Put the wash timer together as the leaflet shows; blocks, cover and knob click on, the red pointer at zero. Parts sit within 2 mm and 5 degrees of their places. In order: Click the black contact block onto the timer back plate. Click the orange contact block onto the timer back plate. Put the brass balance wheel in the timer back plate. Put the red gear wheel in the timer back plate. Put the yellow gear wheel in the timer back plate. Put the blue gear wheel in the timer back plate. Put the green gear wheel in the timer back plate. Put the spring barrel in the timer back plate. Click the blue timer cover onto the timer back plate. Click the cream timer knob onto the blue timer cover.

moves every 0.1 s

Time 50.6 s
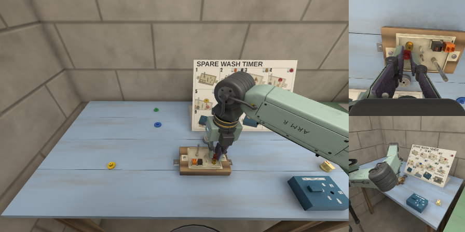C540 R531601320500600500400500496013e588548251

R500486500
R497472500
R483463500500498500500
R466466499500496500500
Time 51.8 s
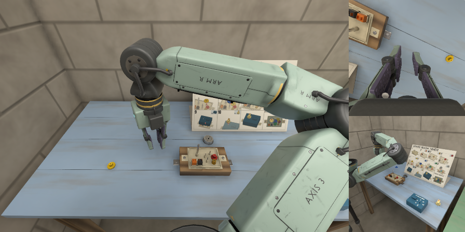C540 R479584318501600500410500457022e567538293

R441508498500485501500e454507552
R440512498500484501500e449511551
R443517499500484501500e450507541
R444521498501484501500e449503533
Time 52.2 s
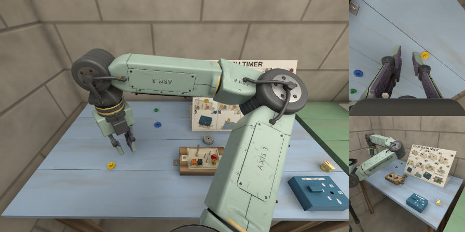C540 R455589318501600500422500438022e547540313

R449528498501485501500
R459533499500487501500
R472532500500491501500
R486527500500494501500
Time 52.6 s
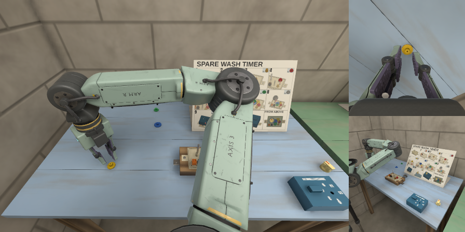C540 R440601317501600500432500426022e531544322

R496516500
hold
hold
hold
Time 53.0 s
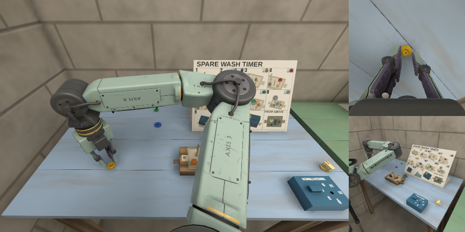C540 R440604317500600500434500425022e530545324

hold
R500505501
R500509502
R500512502
R500510500
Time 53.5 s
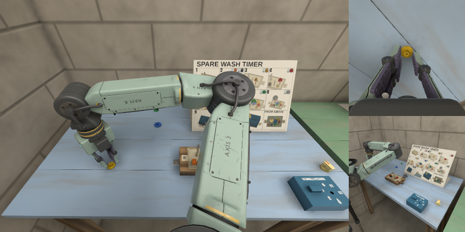C540 R440607318500600500434500425022e530547324

R500508500
R500505500
hold
hold
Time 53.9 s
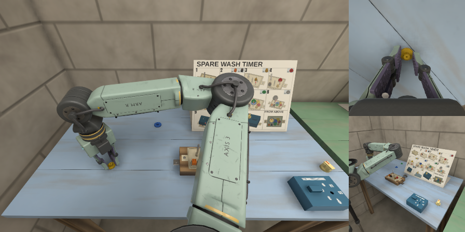C540 R440610318500600500434500425022e530548324

R500500500500500500486
hold
hold
hold
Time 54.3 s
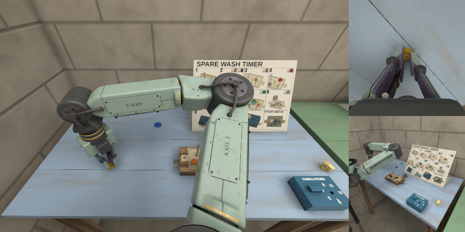C540 R440610318500600500434500425008e530548324

hold
hold
R500500500500500500497
hold
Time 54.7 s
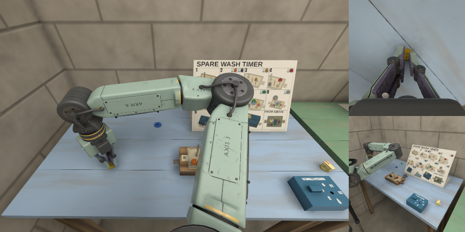C540 R440610318500600500434500425008e530548324

hold
hold
hold
R503486500500499500500
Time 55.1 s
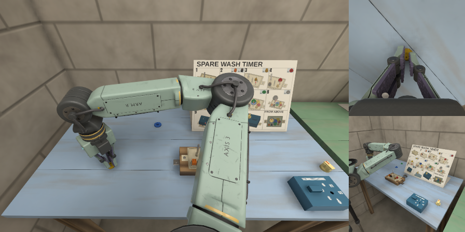C540 R440610318500600500434500425007e530548324

R509472500
R522462502501497500500
R535462503500495500500
R547467504500494500500e543502480
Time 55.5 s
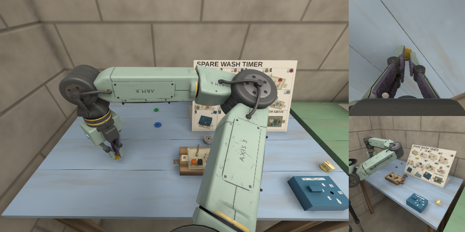C540 R450595319500600500438500422007e538543319

R553474504500493500500
R557480504500493499500
R558484504499493499500
R559488504499493499500e547503460
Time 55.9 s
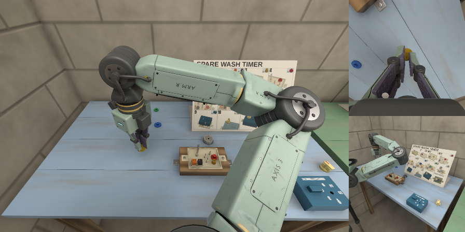C540 R473587320499600500446500416007e557548309

R560491505499492499500e545501455
R560492504500492499500e542499450
R560494505500492499500e538497446
R559496504500493499500e532496445
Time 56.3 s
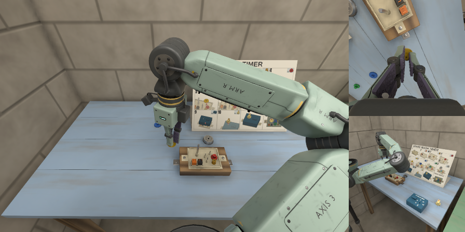C540 R497584322500600501455500411007e575548288

R560498504499493499500e527497445
R560500504499494499500e522496445
R558504505500495499500e517499450
R548514504e513504459
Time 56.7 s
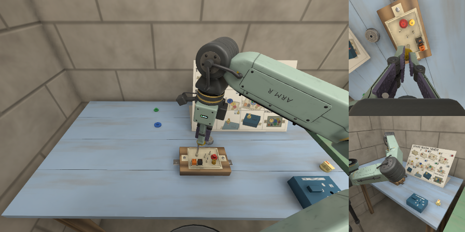C540 R521584323500600500463500407007e585547267

R536524503e509503467
R520529502e505502480
R507525501
R500516500500499500500
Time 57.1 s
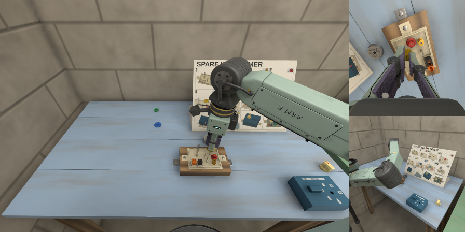C540 R528595324500600500463500407007e587549258

R500506500
hold
hold
R499501499
R499503499
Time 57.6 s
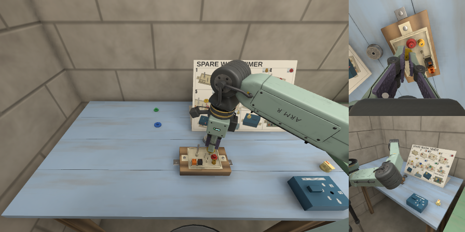C540 R528596324500600500463500407007e588550258

R500505499
R500506500
R500506500
R500506500
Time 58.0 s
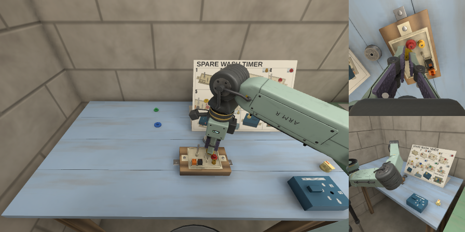C540 R528598324500600500463500407007e588551258

R500505500
R500504500
hold
R500501500
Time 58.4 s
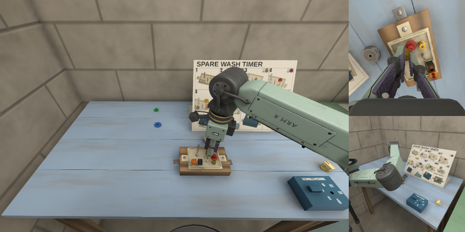C540 R528600324500600500463500407007e588552258

hold
hold
R500500500500500500506
hold
hold
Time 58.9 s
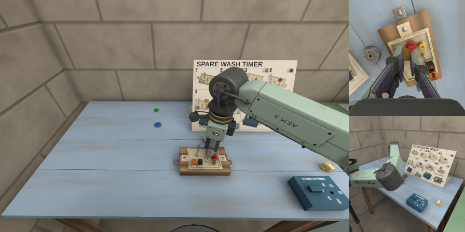C540 R528600324500600500463500407013e588552258

hold
hold
hold
R500487500
R498475502
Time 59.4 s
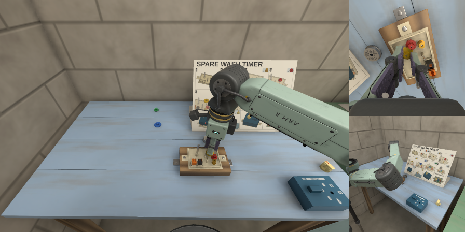C540 R528596324500600500463500407013e588551257

R485473514500498500500
R471480527500495500508
R460489536500490500500
R458496538500486500500
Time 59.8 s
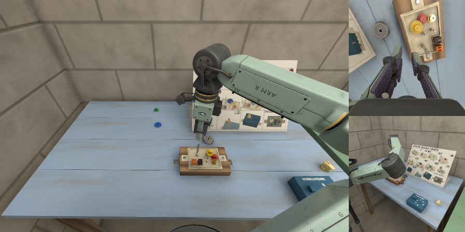C540 R516589335500600500472500404021e582545271

R456501539500483500500
R457503540501483500500
R457505539501482500500
R457507539501482500500
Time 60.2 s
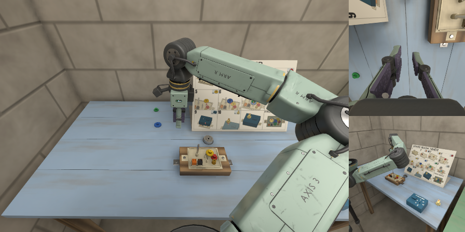C540 R498590351500600499497499400021e570544293

R457511539501482500500
R459515538501482501500
R462520535501482501500
R467524530501484500500
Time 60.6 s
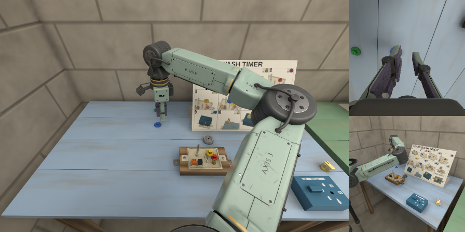C540 R482597366500600499522499402021e555548311

R477526521501488500500
R488523512501491500500
R496515505
hold
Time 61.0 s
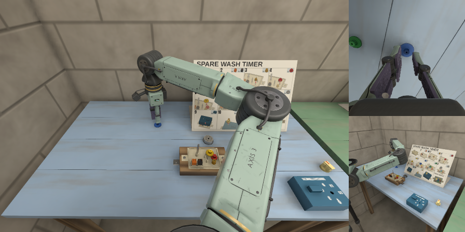C540 R477604370501600499532499405021e549553317

hold
hold
hold
hold
R500505500
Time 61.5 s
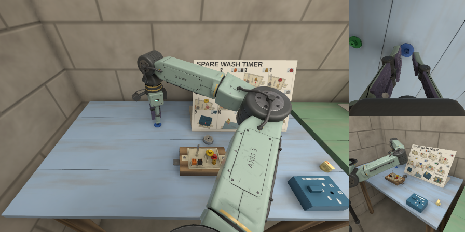C540 R477604370500600500532500405021e549553317

R500510500
R500512500
R500511500
R500508500
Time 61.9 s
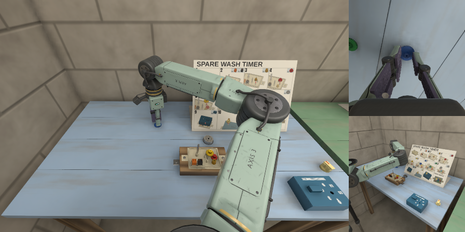C540 R477609370500600500532500405021e550555317

R500505500
R500502500
hold
R500500500500500500486
hold
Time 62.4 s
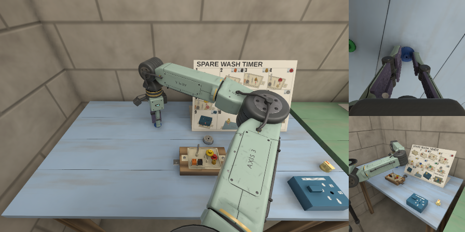C540 R477610370500600500532500405021e550555317

hold
hold
hold
hold
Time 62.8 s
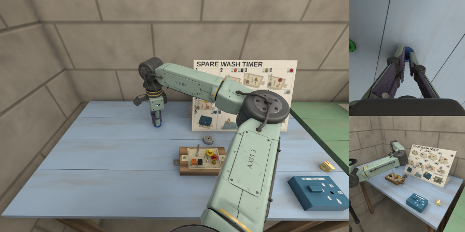C540 R477610370500600500532500405008e550555317

hold
hold
R501488500
R501475499
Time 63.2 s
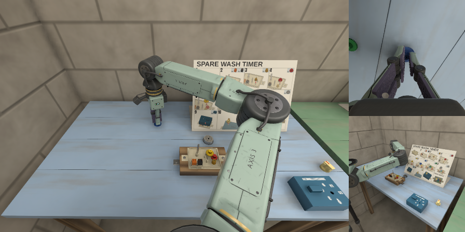C540 R477607370500600500532500405008e550555317

R505461495500497500500
R510455489500494500500
R518455481500491500500
R524461474500488500500
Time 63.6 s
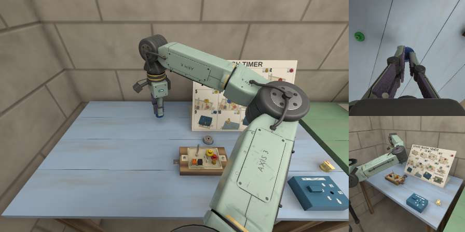C540 R482589365500600501540500408008e552547313

R530468469500486500500
R533474466499486500500
R536481463499486500500
R537485461499485500500
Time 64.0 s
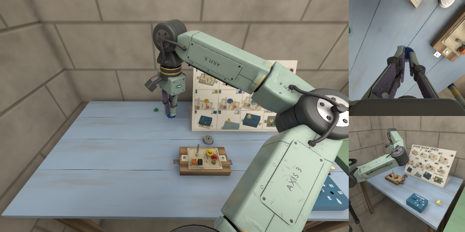C540 R496579350500600501558501418008e564545301

R538490461499485500500e532499460
R538494460499486499500e530496455
R537498460499486499500e528501454
R537502461499486500500e526501449
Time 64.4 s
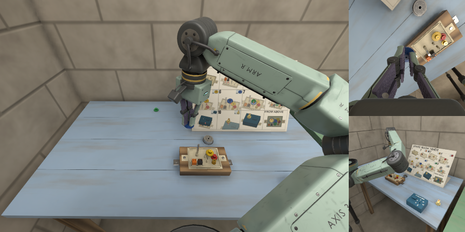C540 R511577334500600501573501432008e577544283

R537508462499488500500e524504447
R535515463499491500500e521502443
R524527474499495500500e515508458
R513537486
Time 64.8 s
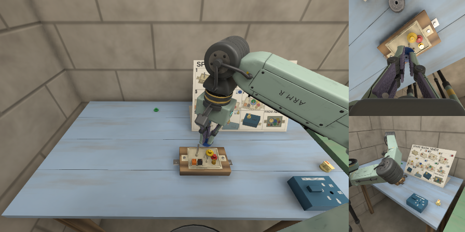C540 R523585322500600501580501440008e586547262

R505536495
R501527499499500500500
R500514499
hold
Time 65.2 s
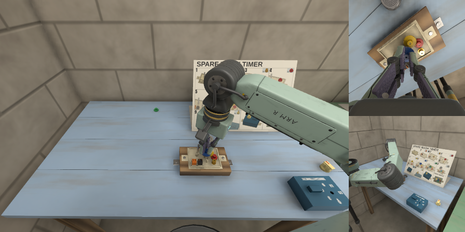C540 R524594321500600500580500440008e588552260

hold
hold
R500501500
R499504500
R499505500
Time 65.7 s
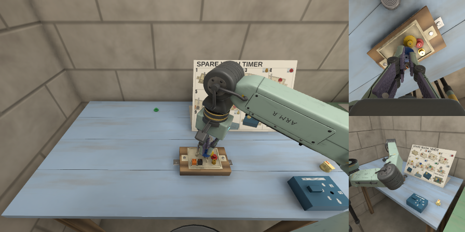C540 R523595321500600500580500440008e588553260

R500506500
R500506500
R500506500
R500505500
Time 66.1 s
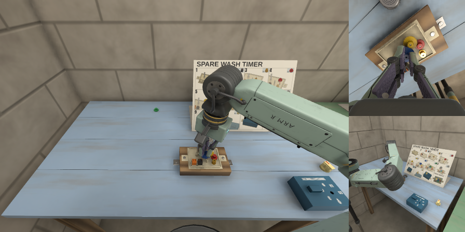C540 R523598321500600500580500440008e588554260

R500505500
hold
hold
hold
R500500500500500500505
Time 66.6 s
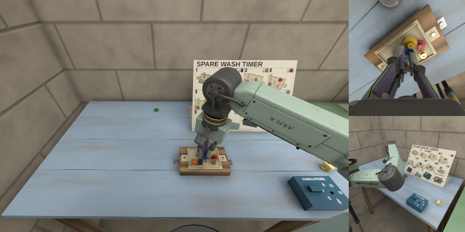C540 R523599321500600500580500440008e588554260

hold
hold
hold
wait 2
R500488500
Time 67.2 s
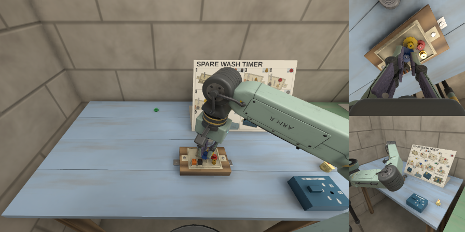C540 R523599321500600500580500440013e588554260

R500473500
R500458500
R498452503
R491459514
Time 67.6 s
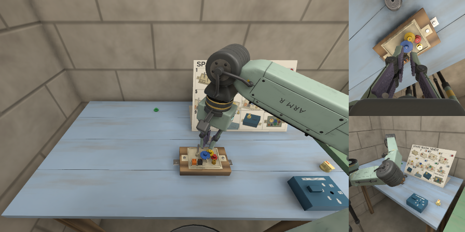C540 R523584321500600500580500440013e586548261

R482470527e482474529
R475484539500499500500
R471494544500498500508
R469500547500497500500
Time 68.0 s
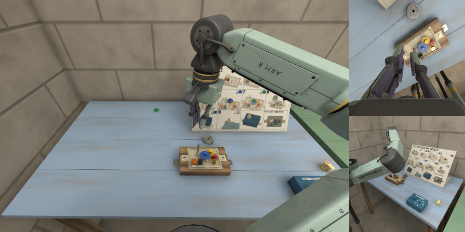C540 R514575335500600500581500441014e578539276

R469502547501497500500
R469504547501497500500
R469506548501497500500
R470508547501497500500
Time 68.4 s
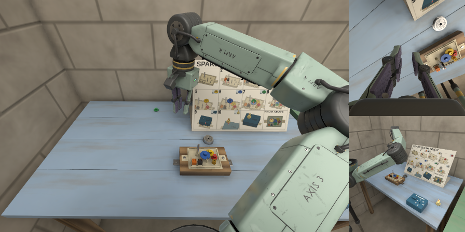C540 R502576354500600499583500445021e566538295

R470509547501497500500
R470511546501496500500
R469513547502496500500
R469517547502497500500
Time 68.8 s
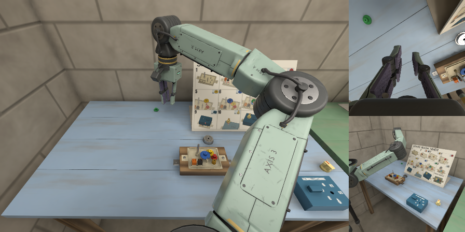C540 R490580373500600499586499449021e551540310

R470520546501497500500
R472525543501497500500
R474529540501497500500
R477535535502497500500
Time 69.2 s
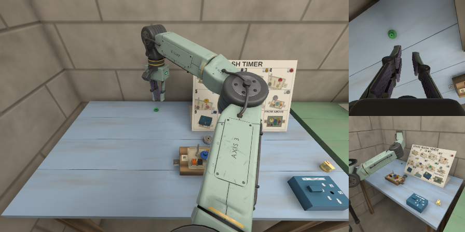C540 R478590390500600499588499453021e534546322

R483538527502497500500
R490535517
R496527508501499500500
R498516503
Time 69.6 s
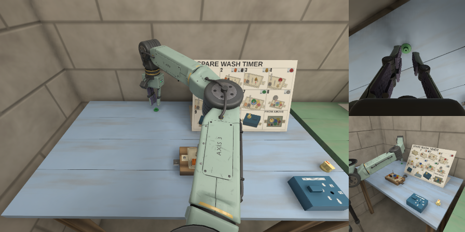C540 R473603398500600500589500455021e528554327

hold
hold
hold
R501505500
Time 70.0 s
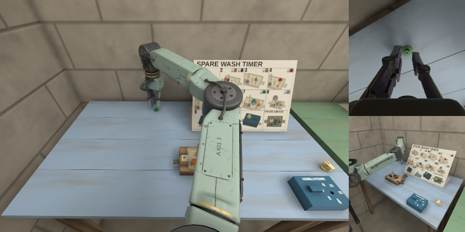C540 R473604398500600500589500455021e528554327

R501509500
R500512499
R500510499
R500507500
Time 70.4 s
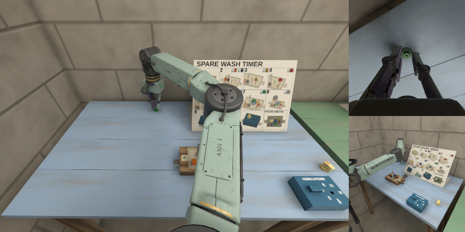C540 R473609398500600500589500455021e529556327

R501504500
R500503500
hold
hold
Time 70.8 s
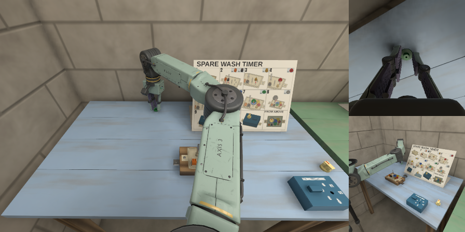C540 R473610398500600500589500455021e529557327

R500499500500500500486
hold
hold
hold
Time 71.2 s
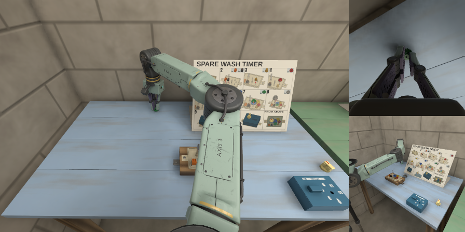C540 R473609398500600500589500455008e529557327

hold
hold
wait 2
R501488499500499500500
R503474495500498500500
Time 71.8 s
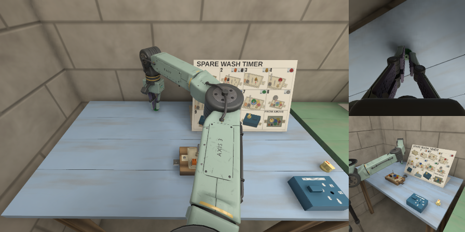C540 R473606398500600500590500456007e529556327

R510462485500495500500
R516461474500491500500
R523464465500488500500
R525471460499486500500
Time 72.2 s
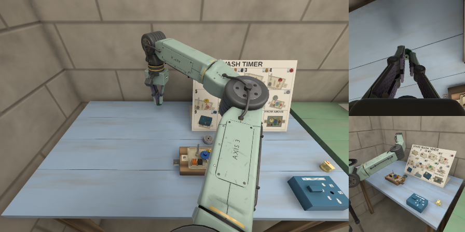C540 R480591387500600501595500468007e538548321

R529477456499484500500e541484472
R529481455499483500500
R530485453499483500500
R529488453499484500500
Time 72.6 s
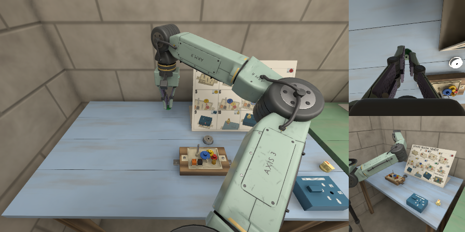C540 R492584368500600501600500491007e554543309

R531491452499484500500
R531493452498484500500
R531496451498484500500
R531497451499484500500
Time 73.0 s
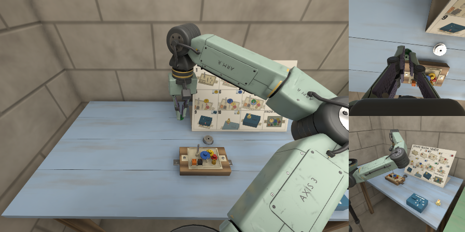C540 R504582349500600501599500513007e570545295

R532499451499484499500e532510458
R531501451499484499500e528501451
R530504452498485500500e525503449
R530507452498487500500e524510449
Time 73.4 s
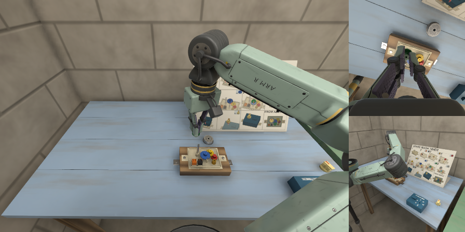C540 R517582329500600501594500534007e582547275

R528514456499490500500e520508446
R524520462499493500500e515508450
R515524477e510511468
R506523491
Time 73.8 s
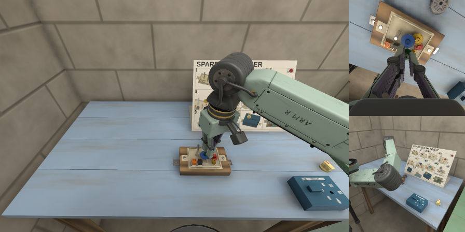C540 R525590317500600501591500541007e588552257

R500514499
R499505500
hold
hold
R500502500
